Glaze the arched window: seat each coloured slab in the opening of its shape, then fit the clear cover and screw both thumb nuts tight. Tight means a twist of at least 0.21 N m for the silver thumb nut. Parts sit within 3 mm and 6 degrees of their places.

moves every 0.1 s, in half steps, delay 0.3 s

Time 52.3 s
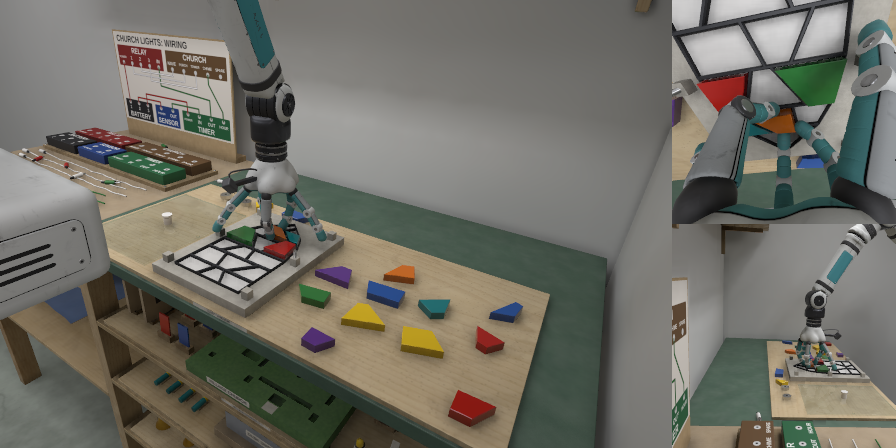C526 R473597441500600501510499600029t500478647i605466636m513518646r486519647l395466636e448452385

R500484496t500496500i502499498r498503500l498499498
R502484498i505498496l495498496
R502486498i506498495l495498496
Ri505499496l494498496
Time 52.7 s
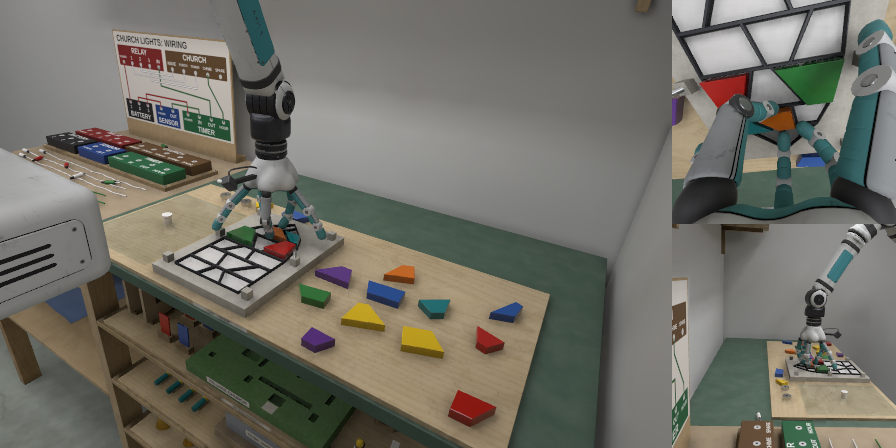C526 R473596441500600500510500600033t500476647i605466636m514520646r485521647l395466636e448451385

Ri504499497r500500499
hold
Rl499500499
Rt500498500m501502500r499501500
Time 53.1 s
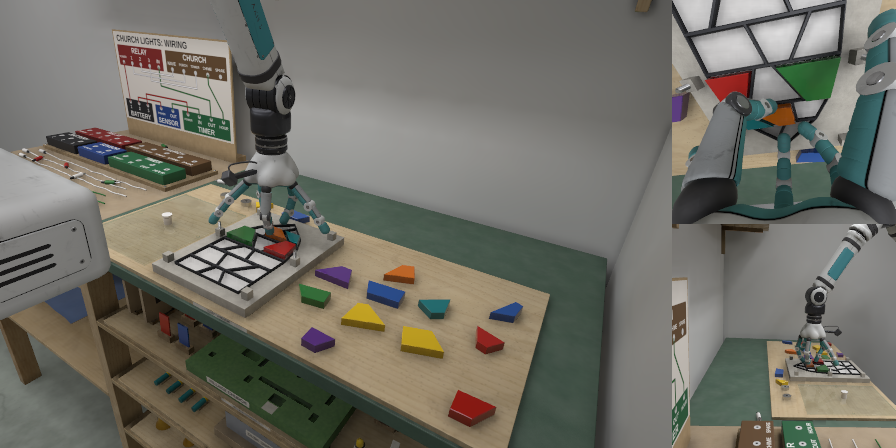C526 R473593441500600500510500600039t500473647i611464631m516521646r484523647l389464630e447450384

R500492498t500495499m503505500r497504500
R504484496500502500500t500492499m505507500r495506500
R519476485500508500500t500491500m506507500r495507500
R541472470500514500500m504505500
R569480448500526500500
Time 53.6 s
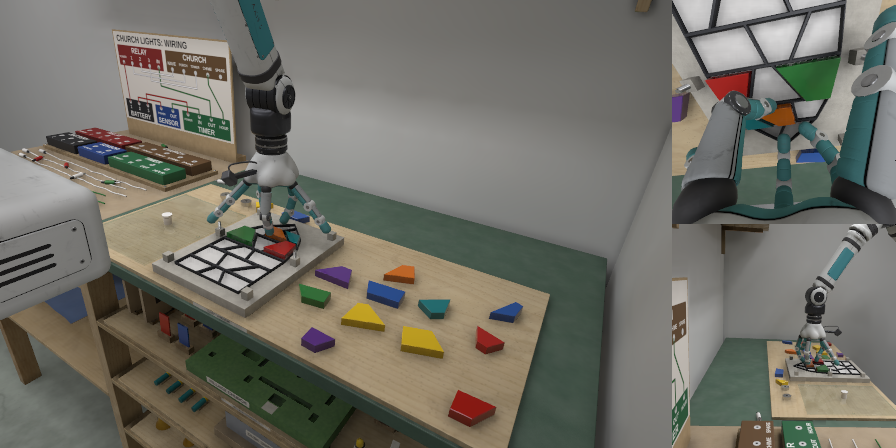C526 R473593441500600500510500600042t500471647i613463629m517523646r483523646l387463629e447450384

R593492433500534500500
R604498427500540500500
R606498424500540500500
R604498423500540500500
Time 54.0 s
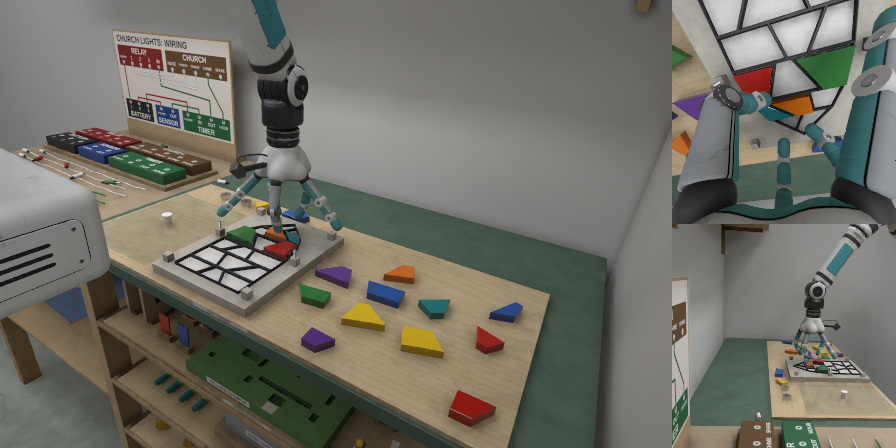C526 R482588435500600500521500598059t500462647i613463629m522530646r478530646l387463629e451446379

R604498423498540500500
R606498424498540500500
R606498424500540500500
R606500424500540498500
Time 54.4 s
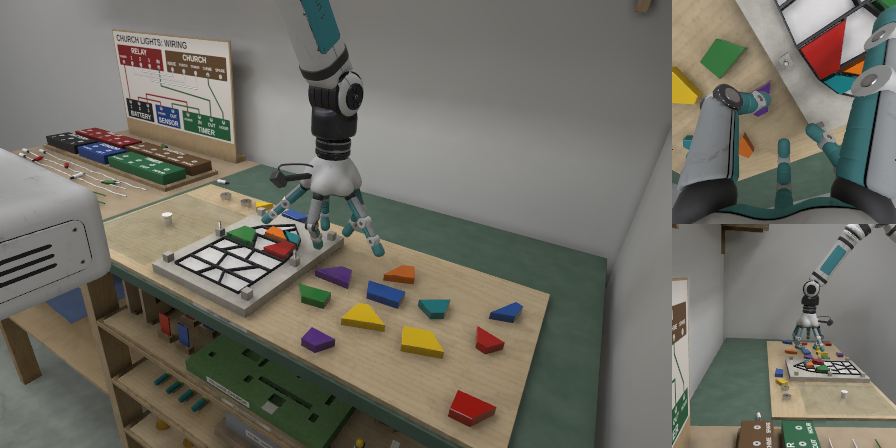C526 R504588420499600501549500587060t500462647i613463629m522530646r478530646l387463629e462446371

R604502425498540498500
R598510429498538498500
R587522435500534500500
R560536455500524500500
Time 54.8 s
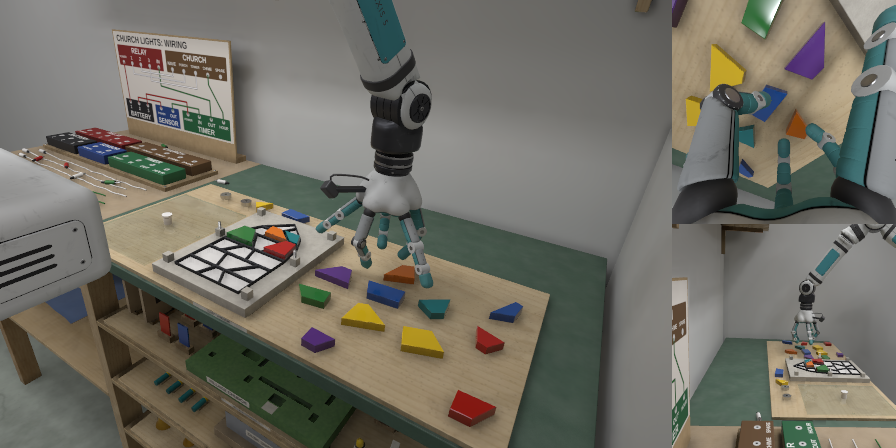C526 R527588404499600500573500569060t500462647i613463629m522530646r478530646l387463629e474450362

R531542474500514498500
R510530491
R500512498
hold
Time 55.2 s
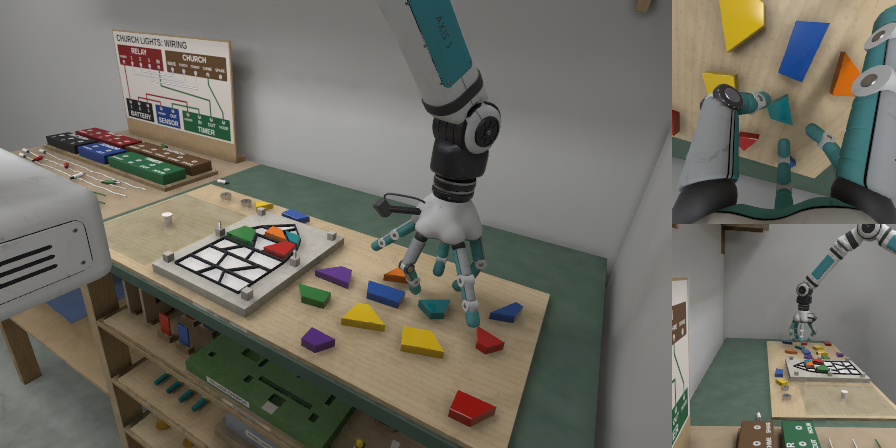C526 R546593391498600500587501549060t500462647i613463629m522530646r478530646l387463629e484457356

hold
hold
hold
hold
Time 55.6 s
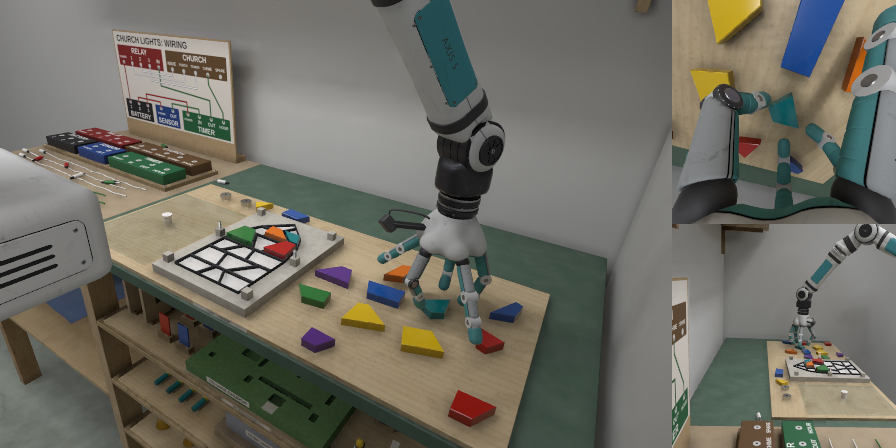C526 R547598390499600500588500547060t500462647i613463629m522530646r478530646l387463629e486460356

R498498500
R496498500
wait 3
R498504498t500504500m498498500r502498500
R496512498t500507500m496495500r504495500
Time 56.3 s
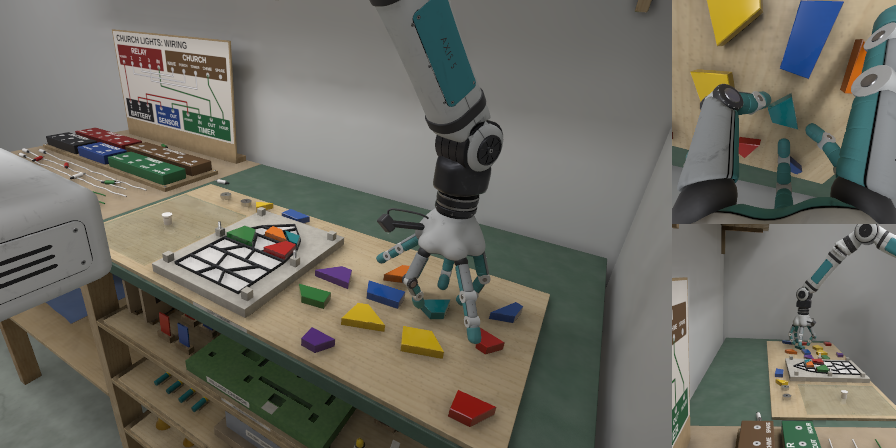C526 R547598390500600500588500547060t500462647i613463629m522530646r478530646l387463629e486460357

R496518500t500510500m494492500r506492500
R498520500t500510500m493491500r507491500
R498514498t500511500m493491500r507490500
R500508498t500506500m497495500r503495500
Rt500502499i499500501m499499499r501499499l503501502
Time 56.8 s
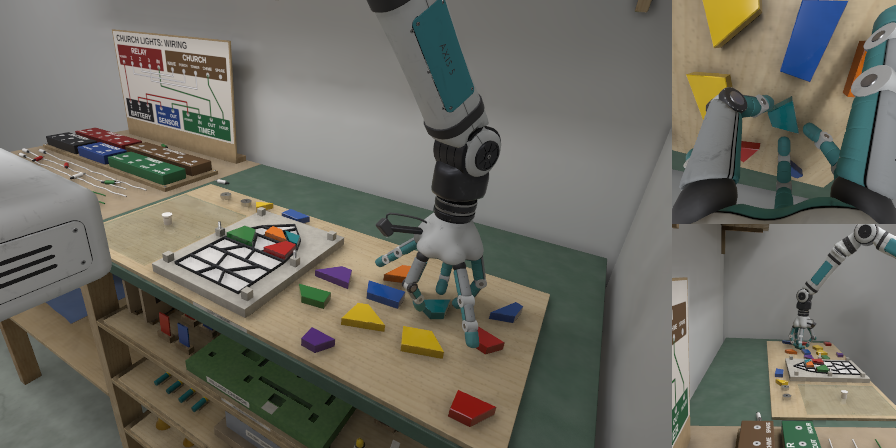C526 R547600390499600500588500547048t500469647i613463629m519526646r481526647l387463629e487462357

Ri497501502l505502504
Ri497501503l504501504
Ri497501503m499500499
Ri496502504l504501503
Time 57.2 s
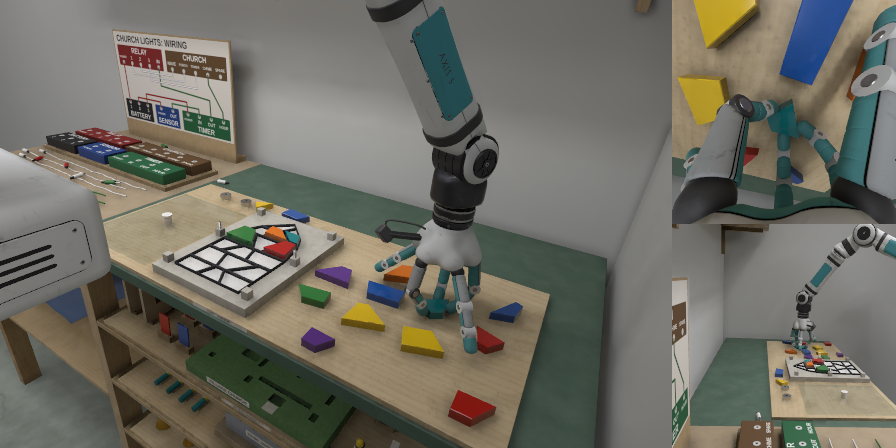C526 R547602390500600500588500547035t500475648i613463629m516520647r485521647l388464630e487463358

Ri498501501l502501501
hold
R498492498t500501499l501500501
R496480500498498500500
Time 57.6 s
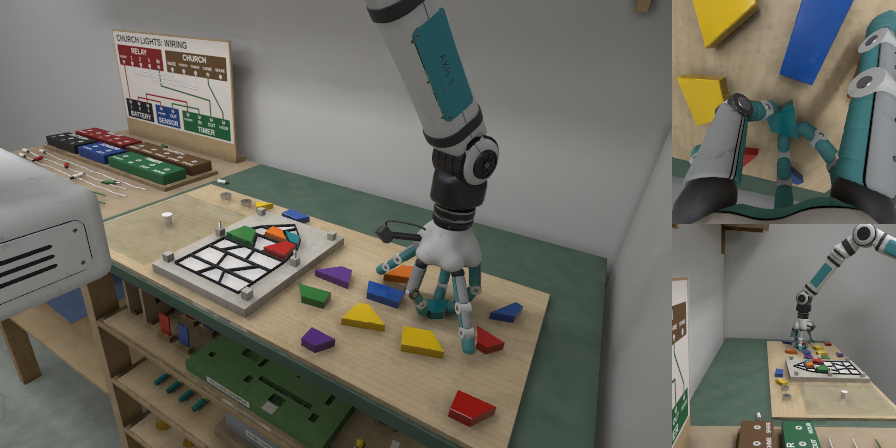C526 R547602390500600500588500547036t500475647i609465633m516521646r485521647l392465634e488463358

R484452505498488500500
R467430512500474500500
R439434521500452500500
R416456532500432500500
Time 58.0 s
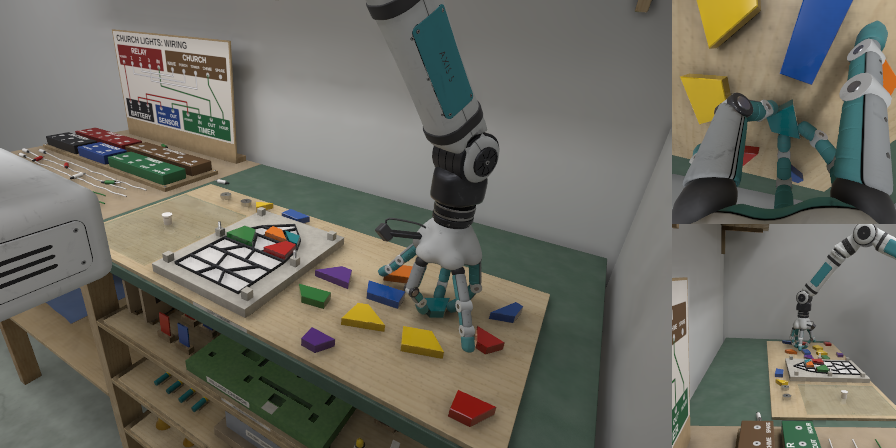C526 R547601390499600500588501548036t500475646i604466637m516521646r485521647l394465635e487462357

R404478537500422500500
R402492537500420500500
R402498537500420502500
R402498537500418502500
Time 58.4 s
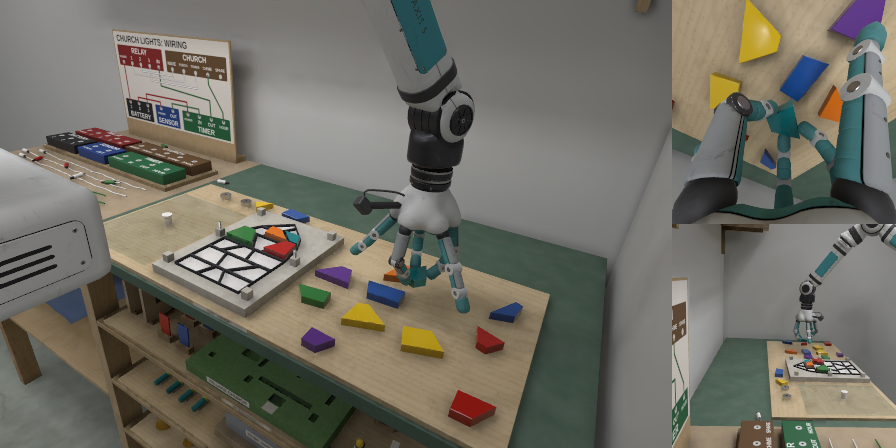C526 R537589394500600499572500569036t500475646i604466637m516521646r485521647l395466636e477450358

R402498535500418500500
R402498535500420500500
R402498535500420502500
R404500537500420502500
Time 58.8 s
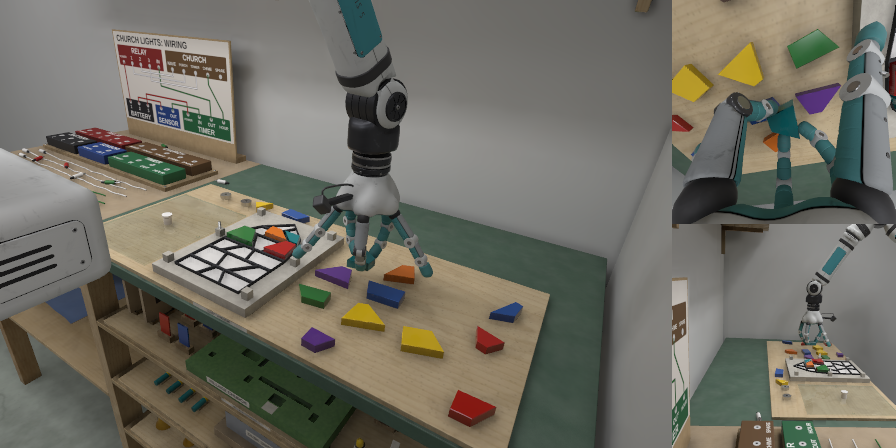C526 R514588403500600499513501599036t500475646i604466637m516521646r485521647l395466636e467444363

R404498537500420502500
R404498537500420502500
R402498535502420502500
R404500535502420502500
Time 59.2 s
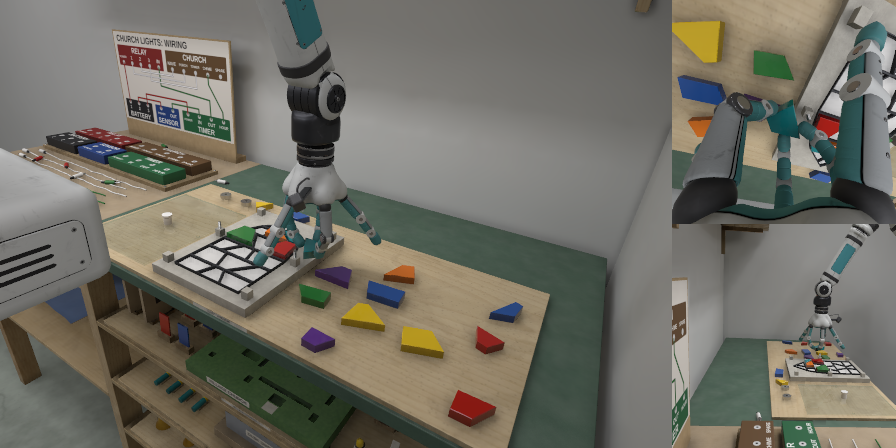C526 R492588411501600499454501589036t500475646i604466637m516521646r485521647l395466636e457440368

R411506531500426500500
R425512526500436500500m498500500r502499499
R451518517500458502500
R478520507500482502500
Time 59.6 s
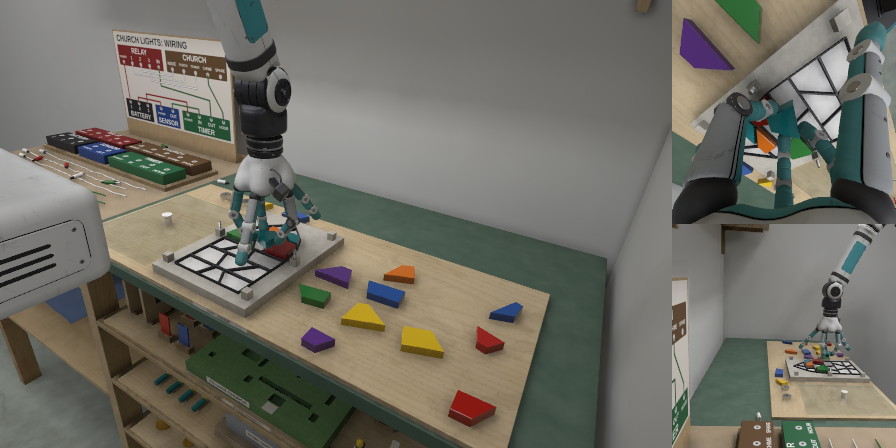C526 R474588418501600500415501553036t500475646i604466637m516521646r485521647l395466636e446438372

R494514500502494502500
R500506498
hold
R502498496500502500500
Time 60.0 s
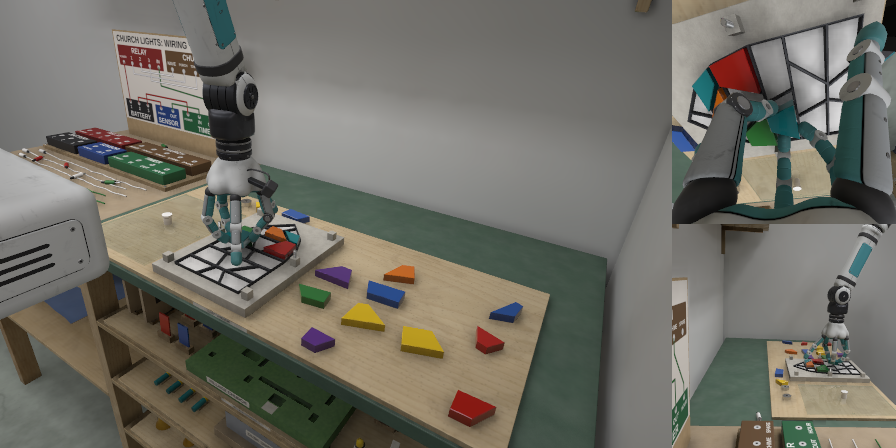C526 R460591424501600499401501516036t500475646i604466637m515522647r485522647l395466636e441440377

Rm498499499
hold
R500498498
hold
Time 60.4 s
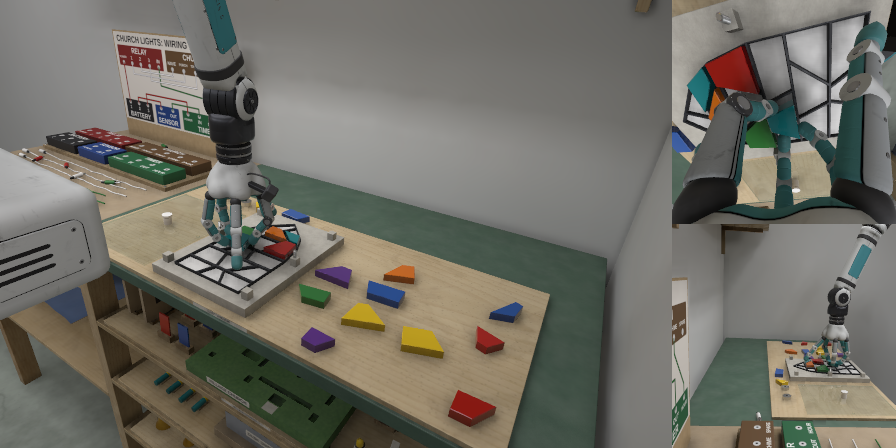C526 R460593424500600500401500514036t500475646i604466637m515522647r485522646l395466636e441441378

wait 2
R502498496
hold
R502498496
hold
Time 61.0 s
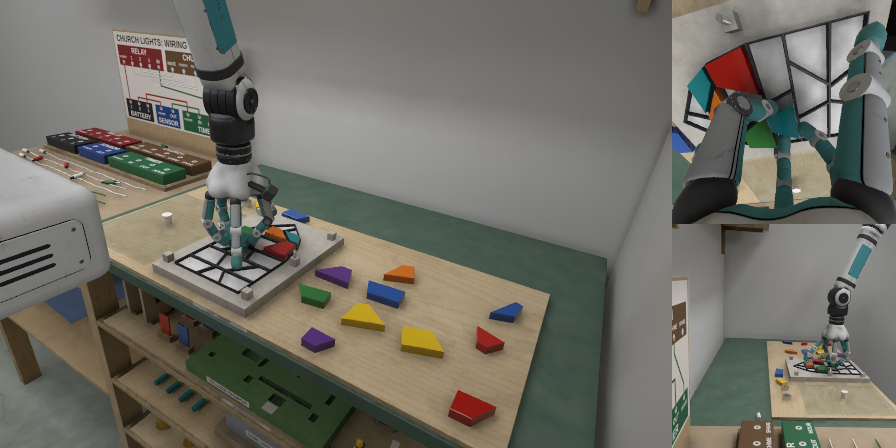C526 R460593424500600500401500515036t500475646i604466637m515522646r485521646l395466636e441441378

hold
R502502498
R502506498498500500500
R502510498
R502512498
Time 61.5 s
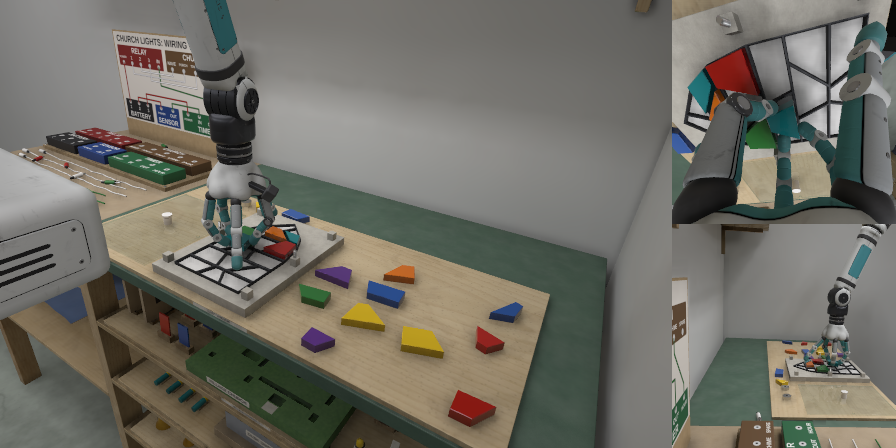C526 R460593424500600500401500515036t500475646i604466637m515522646r485521646l395466636e442441378

R500510498
R500508498
R500506496
hold
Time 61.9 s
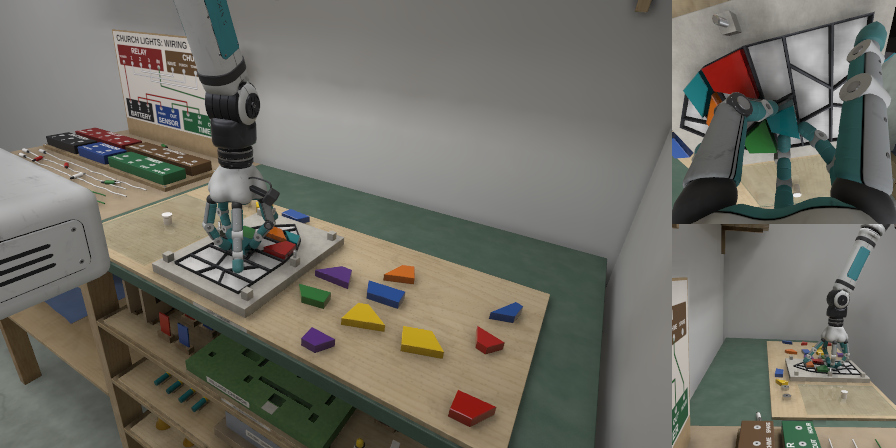C526 R460595424500600499401500515036t500475646i604466637m515522646r485521646l395466636e442443379

hold
hold
R500500498t500501500i502499498m499500500r501499500
Rt500499500i501500500m501500500r501500500
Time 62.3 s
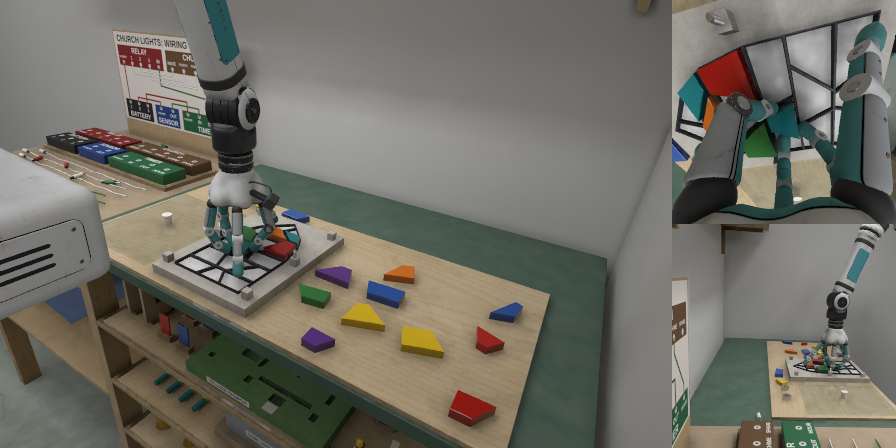C526 R460597424500600499401500515036t500475646i604466637m515522646r485522646l395466636e443444380

Rr500501500
R502498498t500499500m501501500r499501500
R502496498t500499500i501500500m501502500
R500492496t500498500m501502500r499502500
R500486496t500496500m502503500r498503500
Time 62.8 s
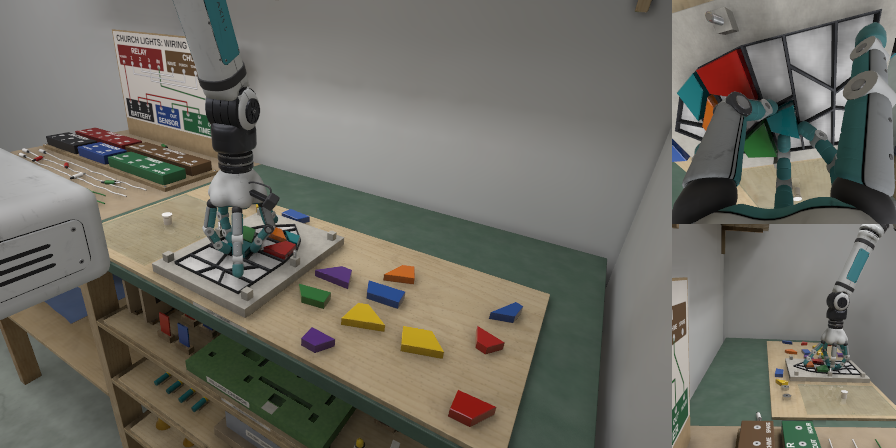C526 R460597424500600499401500515037t500474646i603467637m516521646r484522647l395466636e443444380

R500484498i504498497l496499497
R502484498t500497500l494498495
R500488498i507497493l494498495
Ri506498495
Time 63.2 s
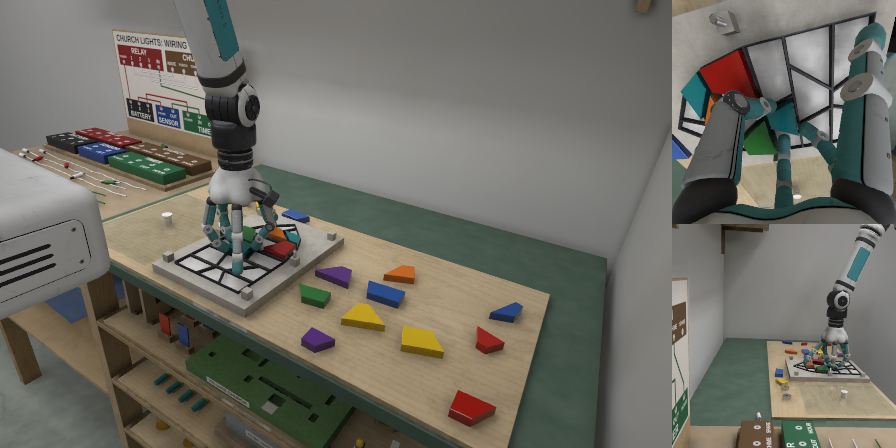C526 R460595424500600499401500515043t500471646i603467638m517524646r482524647l395465636e442443379

hold
R502498498i503499498l499500499
Rl499500499
Rt500498500m502502500r499502500
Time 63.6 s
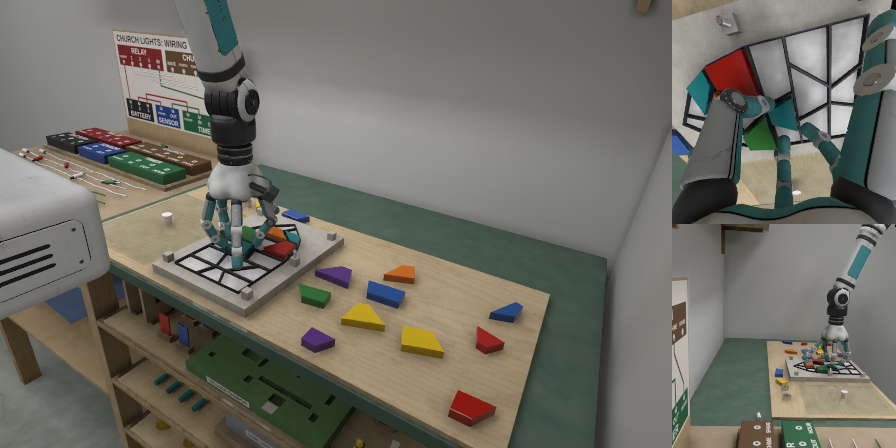C526 R460593424500600499401501515047t500469646i612464630m518525646r482525647l388463630e442441378

R500490498t500495500i501500499m504505500r497504500
R504484496t500492500m505507500r495507500
R524476491t500492500m505507500r495507500
R549472483500502500500
R583480476500506502500r498502500
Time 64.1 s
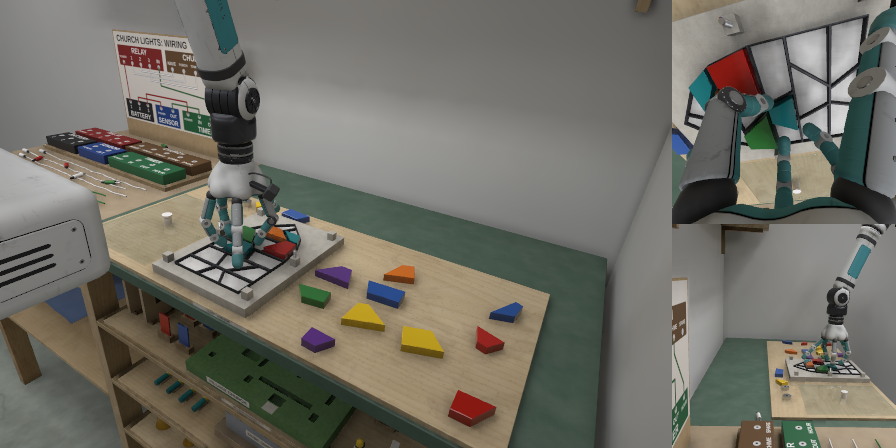C526 R460592424500600499401500515053t500465646i611464631m520528646r480528647l387463629e442441378

R611492470502508502500
R626498465502508500500
R626500463500508498500
R618510466500506500500
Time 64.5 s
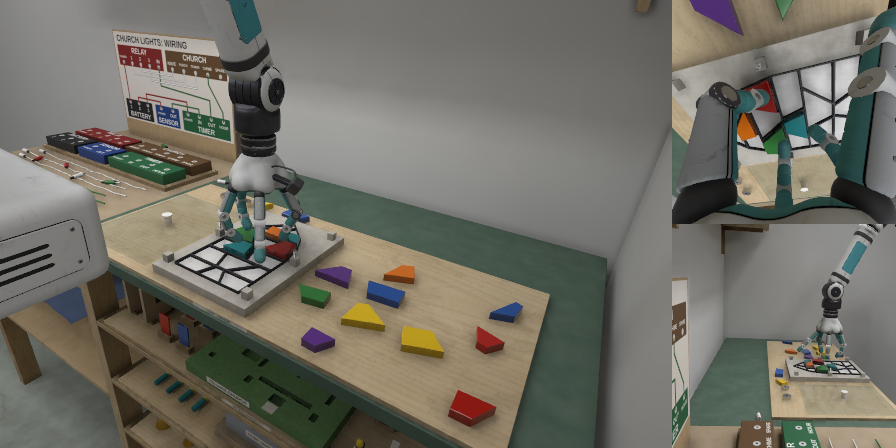C526 R470588421500600499401500517067t500459646i611464631m524534646r476533647l387463629e446439373

R605524469500506500500
R571538478
R535542488500502498500
R510528495
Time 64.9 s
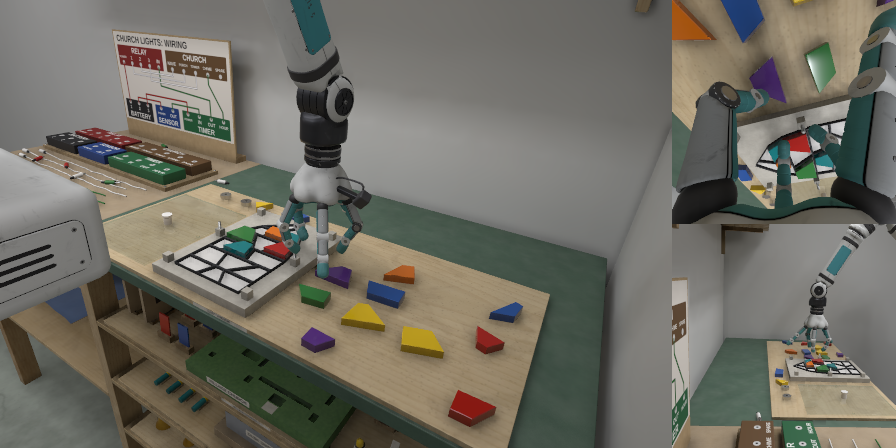C526 R497589414499600500403499522067t500459646i611464631m525534646r476533647l387463629e460443369

R502510498
R498502498
hold
hold
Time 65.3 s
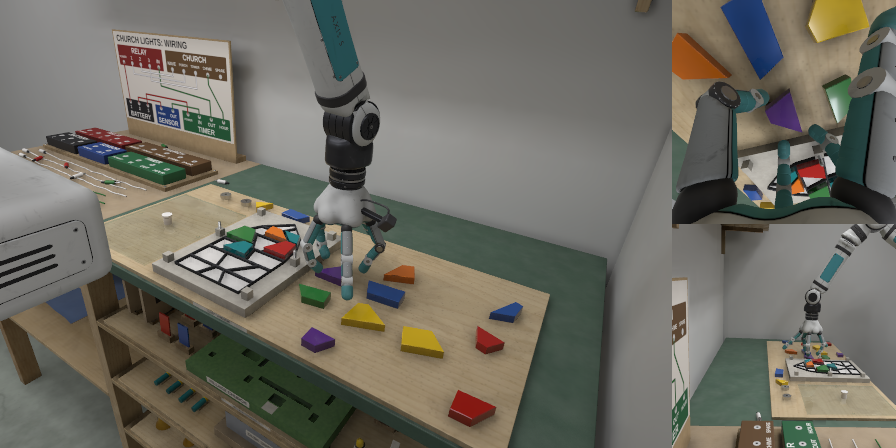C526 R507597412499600500403499524067t500459646i611464631m525534646r476533647l387463629e468450370

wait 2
R500504500t500501500m499499500r502498499
R498512500500502498500t500505500m497496500r504495499
R498518500t500508500m495494500r505493500
R498518500t500510500m494492500r506491500
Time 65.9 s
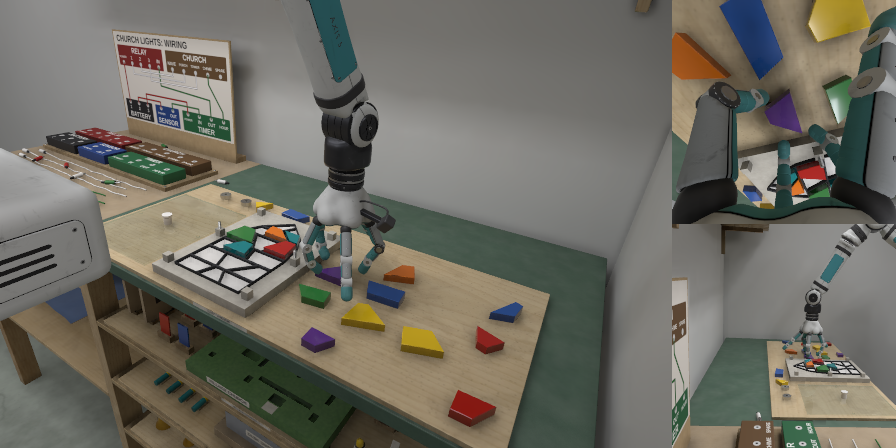C526 R507597411499600500403499524067t500459646i611464631m525534646r476533647l387463629e468450370

R500514500t500511500m494491500r507491500
R500508498t500511500m493491500r507491500
R500502498t500505500m494492500r503496500
Rt500502499i501500499m499499499r501499499l501500501
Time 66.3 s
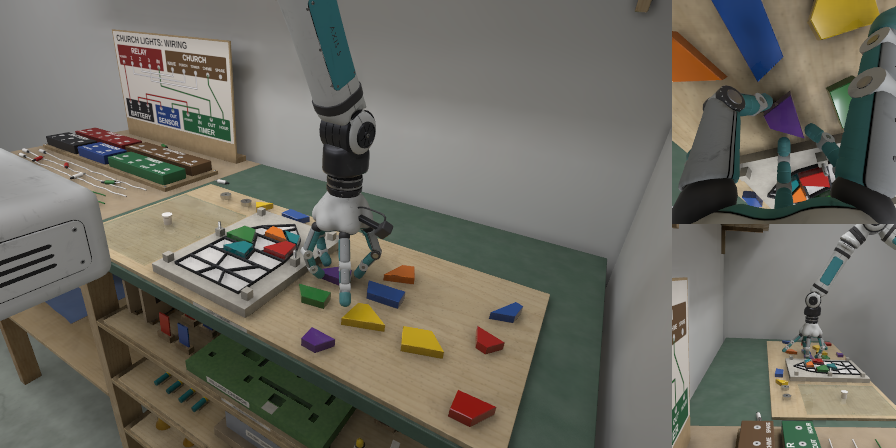C526 R507600412500600500403500525055t500465646i611464631m521530646r479528646l387463629e468453372

Ri499500501l503501503
Rt500502498i498500501m499500498l504501503
Ri498500501
hold
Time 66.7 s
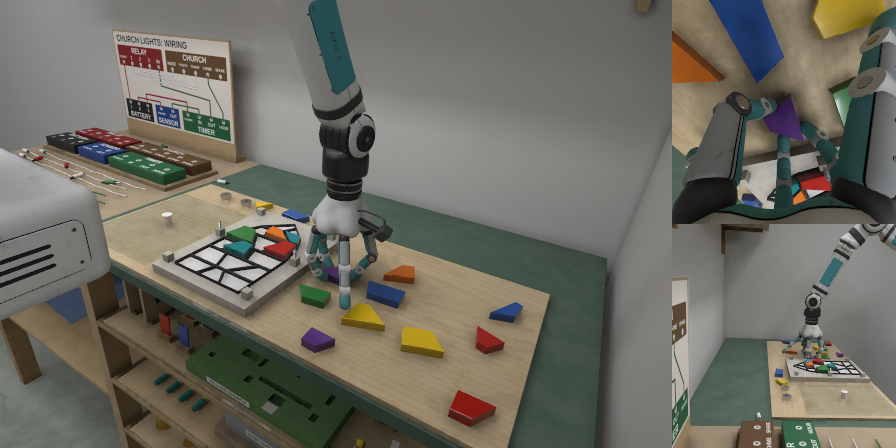C526 R507602412500600500403500525042t500471648i611464631m518523648r483523648l387463629e469453372

Ri497501503m498499499l503501503
hold
R500496498
R500488498i501500499r502498499l500500499
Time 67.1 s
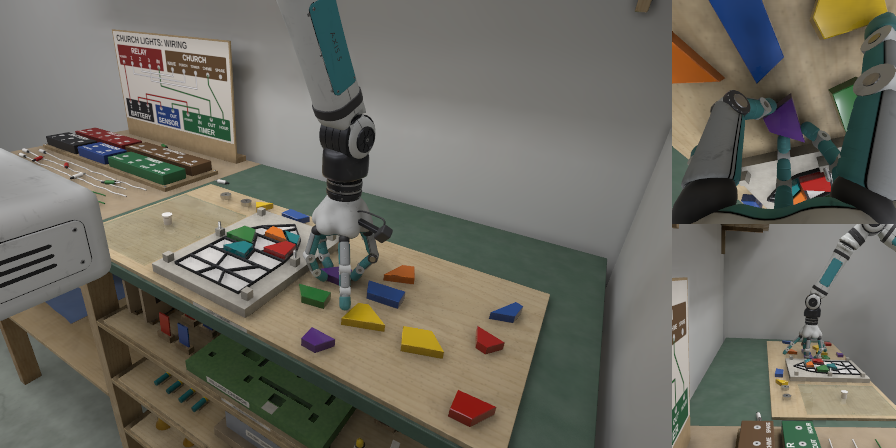C526 R507602412500600500403500525043t500471646i608465633m518524647r483523647l392465633e469454372

R496466498500506500500
R488436499500518500500
R478430497500538500500m497500500l501501501
R468446498500560500500
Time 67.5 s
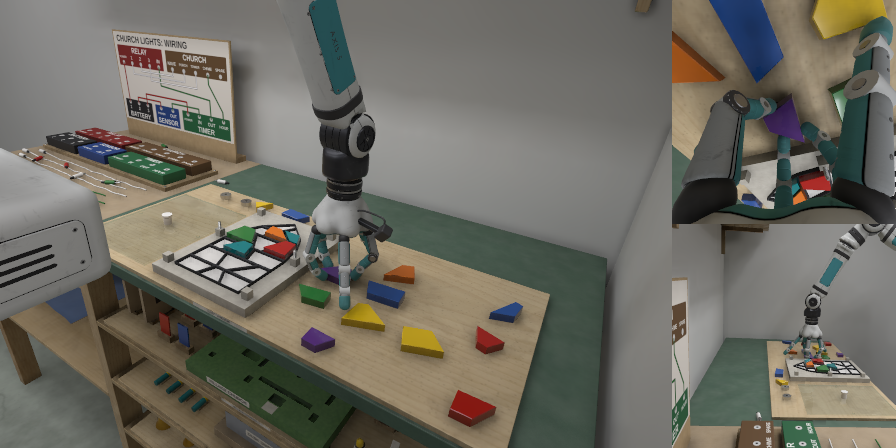C526 R507601412500600500403500525043t500471646i606465635m518524646r483523647l394465635e469453372

R460470500500576500500
R456488500500580502500
R456496500500582502500
R458498500500582500500
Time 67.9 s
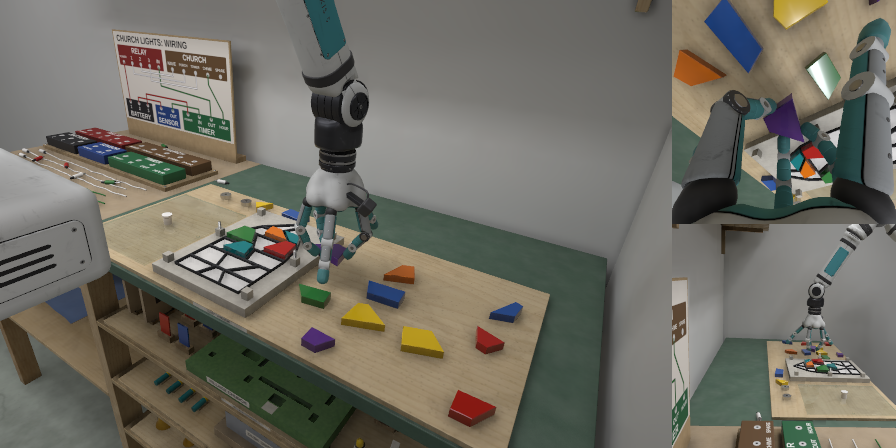C526 R503589412501600500414500551043t500472646i605466636m518525647r483523647l394466635e462444368

R456498498500582500500
R456498498500582500500
R456498498500582500500
R456500498500582502500
